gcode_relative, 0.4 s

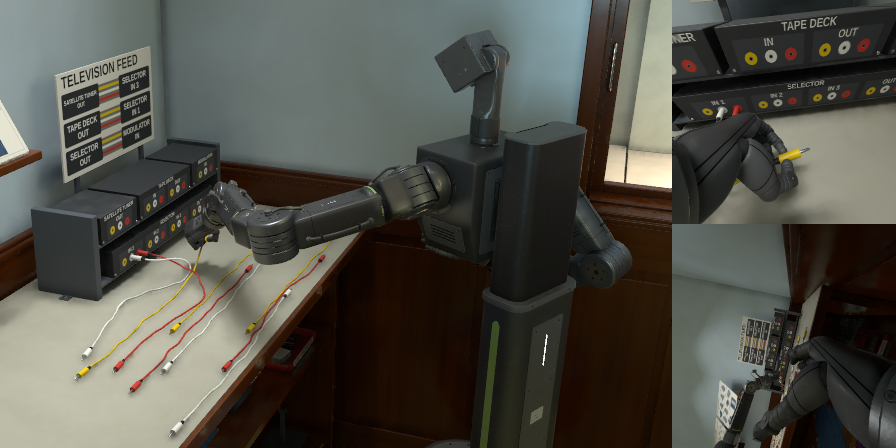R 244 -115 63, 2 86 50, 98 8 -18, 81, tips 13 -11 103, 18 89 104, 4 90 105, -10 90 102, -23 87 86. L 570 385 62, 29 -47 -84, -72 -68 13, 1, tips 15 -28 90, 15 -47 92, 5 -36 56, -9 -35 50, -18 -34 46. Base. Camera -1117 1527 892, 68 -64 -36, -67 -74 3

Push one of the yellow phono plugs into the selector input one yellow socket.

T2 G91 G1 X-10.8 Y29.3 Z15.6 A-5.5 B6.8 C12.9 S0.5
